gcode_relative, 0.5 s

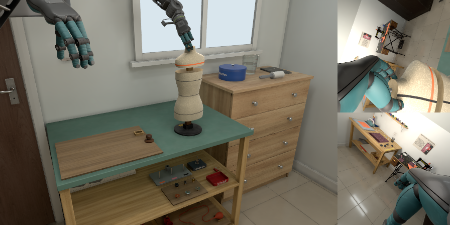R 456 -232 553, 2 7 -100, 97 -25 0, 96, tips 15 -12 123, 21 106 124, 4 106 125, -13 107 122. L 391 588 469, 41 21 -89, -46 89 0, 45, tips 15 -16 124, 24 -77 125, 6 -75 125, -10 -42 56. Base. Camera 896 -635 649, -42 82 -38, 89 45 -1

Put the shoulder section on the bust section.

T2 G91 G1 X-0.1 Y-1.0 Z-8.7 A0.3 B0.4 C0.5 S30.6
